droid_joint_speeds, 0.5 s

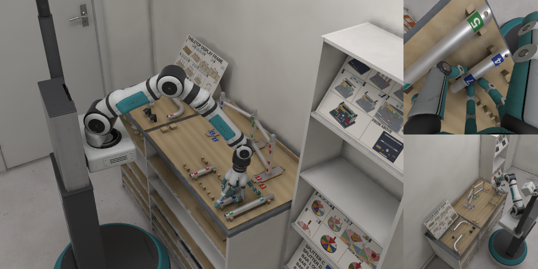R joints 32 50 90 -8 47 -123, 514 -319 41, -16 -2 -99, -12 99 0, 32, tips 0 -25 146, 113 -37 129, 14 19 147, -14 19 147, -111 -36 131. Torso joints 675. Base. Camera -228 -1590 1488, 34 72 -60, 91 -42 1

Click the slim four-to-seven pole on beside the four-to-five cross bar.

[0.00, 0.00, 0.00, 0.00, 0.00, 0.00, 0.94, 0.000, 0.008, 0.001, 0.000, 0.000, 0.000, -0.006, -0.009, 0.000, 0.006, -0.011, 0.000, 0.000, 0.000, 0.000, 0.000, 0.000, 0.000, 0.000]
